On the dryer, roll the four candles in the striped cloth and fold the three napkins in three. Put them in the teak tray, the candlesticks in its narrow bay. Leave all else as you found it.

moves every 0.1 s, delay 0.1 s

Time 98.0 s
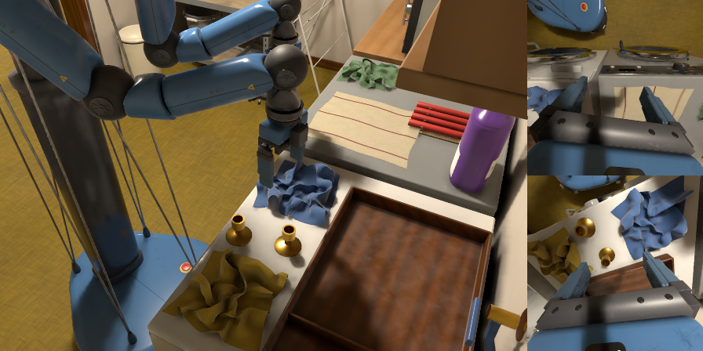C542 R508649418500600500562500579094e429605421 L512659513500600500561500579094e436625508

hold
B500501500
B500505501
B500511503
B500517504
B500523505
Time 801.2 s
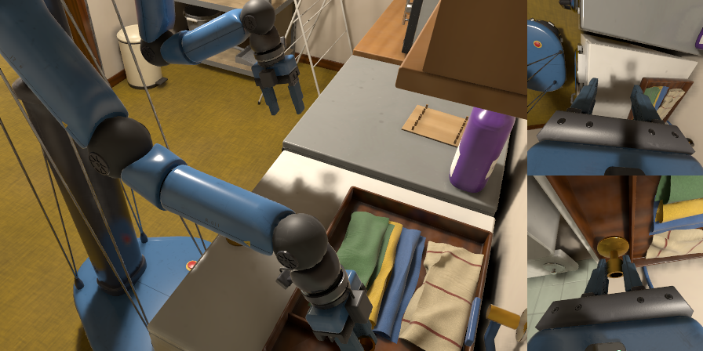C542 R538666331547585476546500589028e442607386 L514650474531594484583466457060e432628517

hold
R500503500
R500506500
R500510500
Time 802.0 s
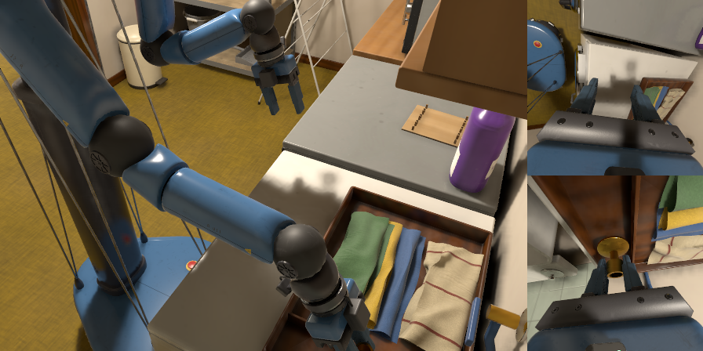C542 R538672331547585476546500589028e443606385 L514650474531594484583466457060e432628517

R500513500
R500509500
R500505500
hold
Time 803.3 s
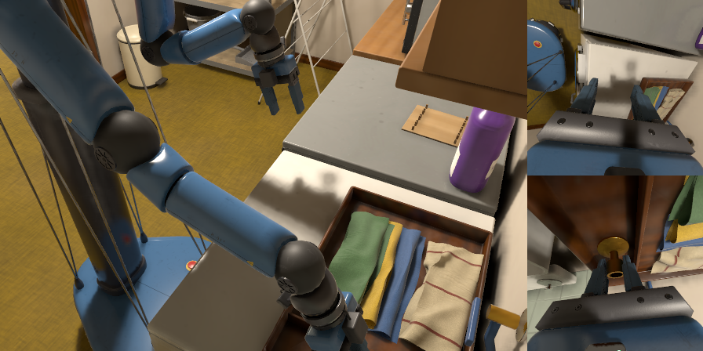C542 R539680330547585476546500589028e446603383 L514650474531594484583466457060e432628517

R500501501
R500501500
hold
R499501500
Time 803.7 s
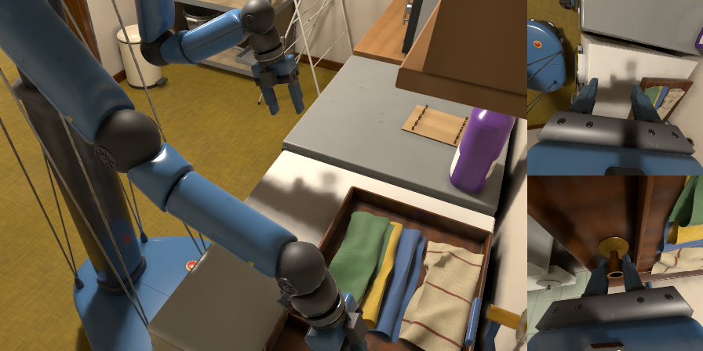C542 R539680330547585476546500589028e447602383 L514650474531594484583466457060e432628517

hold
hold
R499500500500500500518
R499499500
hold
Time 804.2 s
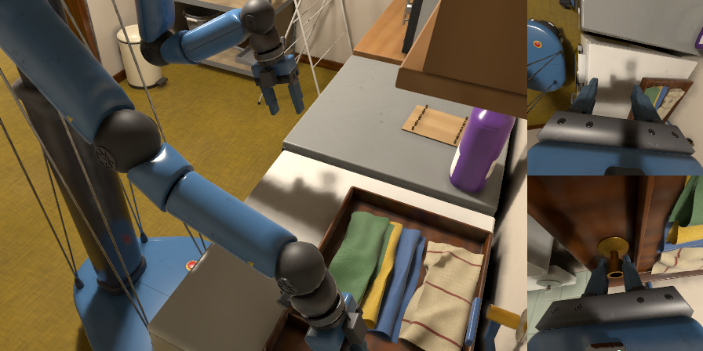C542 R539680330547585476546500589028e447603383 L514650474531594484583466457060e432628517

hold
hold
hold
hold
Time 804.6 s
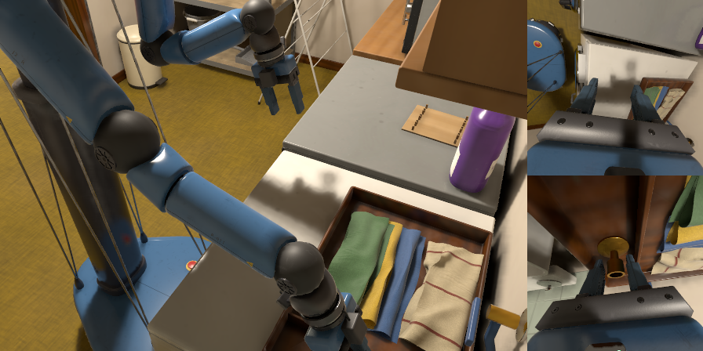C542 R538680330547585476546500589046e446603383 L514650474531594484583466457060e432628517

hold
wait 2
R497491501
R493481503
R486473509
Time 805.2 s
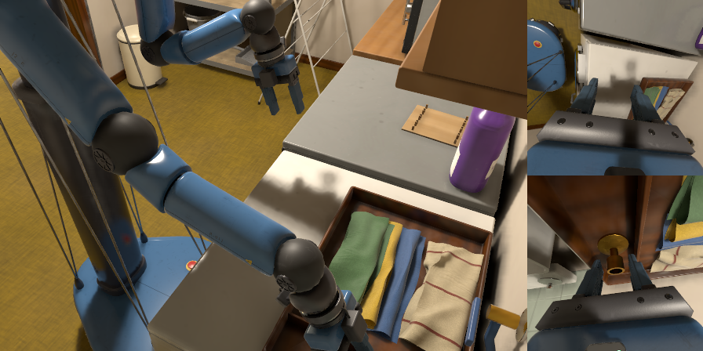C542 R538677330547585476546500589046e445604384 L514650474531594484583466457060e432628517

R480468514
R473471520
R469477525
R469488529
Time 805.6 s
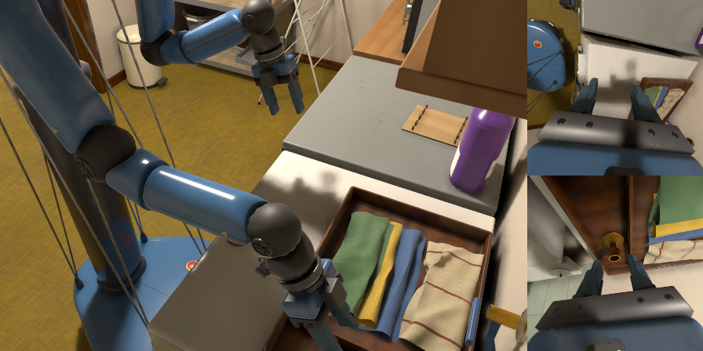C542 R528665338547585475546500589046e433615391 L514650474531594484583466457060e432628517

R471497531
R473501535
R475501539
R476501543
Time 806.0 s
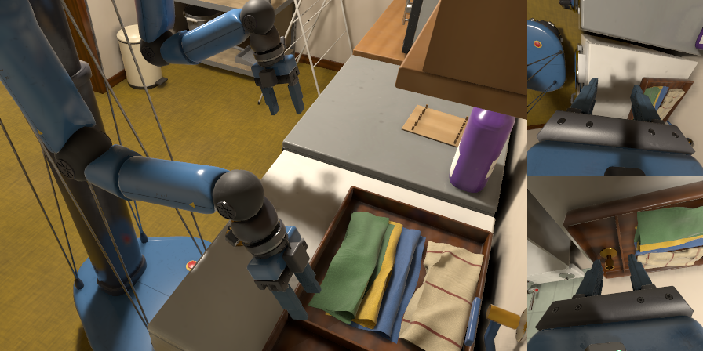C542 R516663352547585475546500589046e419624401 L514650474531594484583466457060e432628517

R477501545
R478500546
R478500546
R479500546
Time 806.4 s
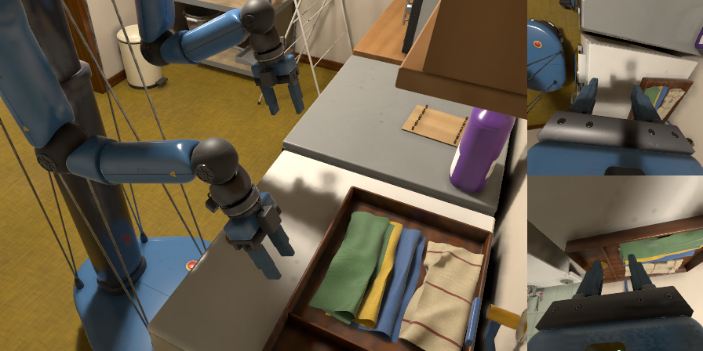C542 R506663372547585475546500589046e405628411 L514650474531594484583466457060e432628517

R479501545
R477501544
R476501542
R474504540
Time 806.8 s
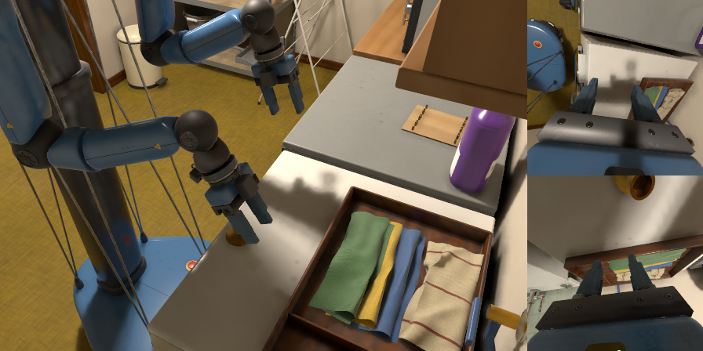C542 R496663392547585475546500589046e392629416 L514650474531594484583466457060e432628517

R474508537
R476512532
R479513527
R484511520
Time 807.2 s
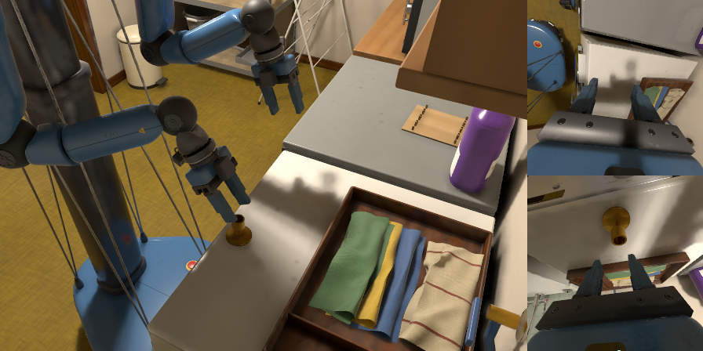C542 R485667407547585475546500589046e380628415 L514650474531594484583466457060e432628517

R490507513
R496504506
R499501502
hold
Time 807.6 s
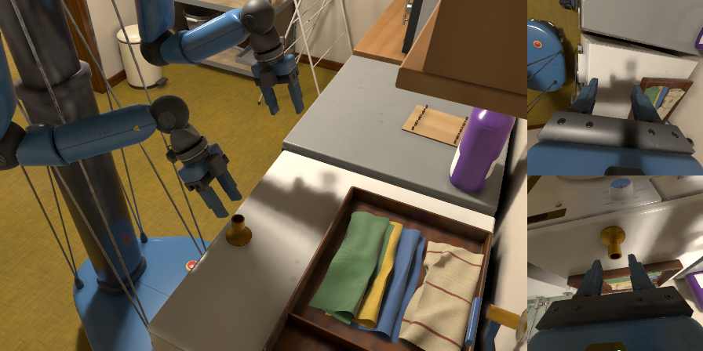C542 R481669412547585475546500589046e375627413 L514650474531594484583466457060e432628517

hold
R501503499
R502507499
R504510498
R505513497
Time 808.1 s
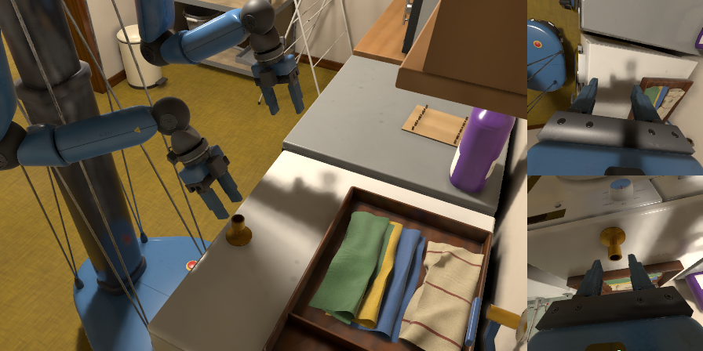C542 R482671412547585476546500589046e375628413 L514650474531594484583466457060e432628517

R505515497
R506515498
R505513498
R504511498
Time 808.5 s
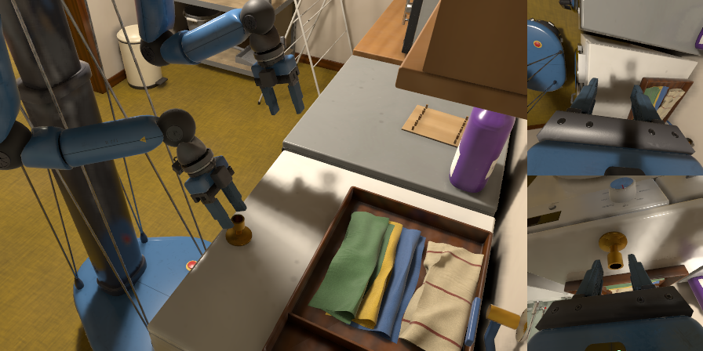C542 R484677411547585476546500589046e377628414 L514650474531594484583466457060e432628517

R503509498
R502506499
hold
hold
